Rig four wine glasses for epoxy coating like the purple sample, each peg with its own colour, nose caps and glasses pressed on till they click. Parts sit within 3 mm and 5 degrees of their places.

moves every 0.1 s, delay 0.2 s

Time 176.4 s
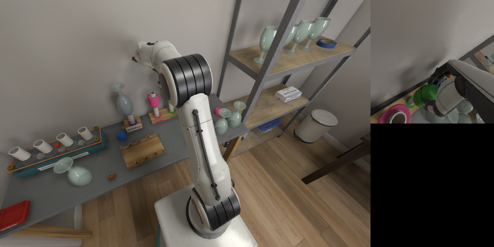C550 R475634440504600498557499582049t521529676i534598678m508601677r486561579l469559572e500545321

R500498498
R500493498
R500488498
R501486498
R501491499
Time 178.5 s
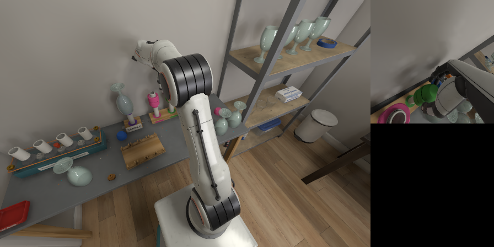C550 R475633439505600497558500582073t522519677i534611678m509613678r486557584l469559576e501545320

R502471496t500499500i500501500m500501500r500500503l501500502
R507472487m500501500r500500503l500500502
R513477477r500500503l501500502
R518484466r500500503l500500502
R522491457r500500503
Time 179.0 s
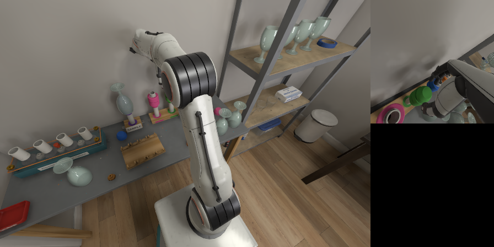C550 R476621437505600497557500582074t522519677i534613678m509614678r486558590l469556582e503542316

R524499454l501499501
R525505454499502500500
R524511455499507500500
R523515455499511500500
R523519456500514500500
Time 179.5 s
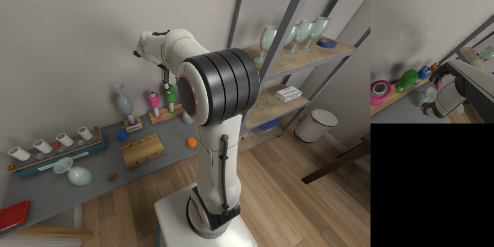C550 R488618415504600498558500581074t522519677i534614678m509614678r486557594l470556585e513532295

R522522458500517500500
R521526461499518500500
R520529464499519500500
R518532467499518499500
R515534470499518499500
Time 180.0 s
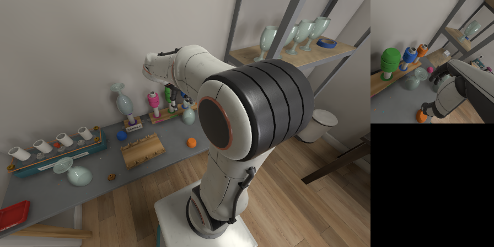C550 R499629392502600499578500563074t522519677i534614678m509614678r486557594l470556585e519530281

R514539474500518500500
R512542477500518500500
R510544481500517500500
R508545485500516500500
R506541490500514500500
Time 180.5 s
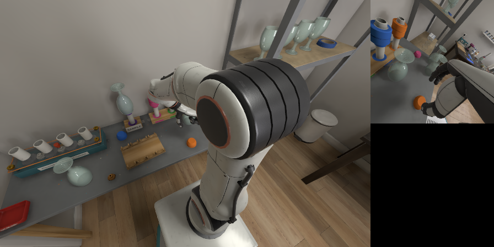C550 R507649377501600500595499533074t522519677i534614678m509614678r486557594l470556585e518530284

R503534495500510501500
R502524497500507501500
R501516498500504500500
R501507499
hold
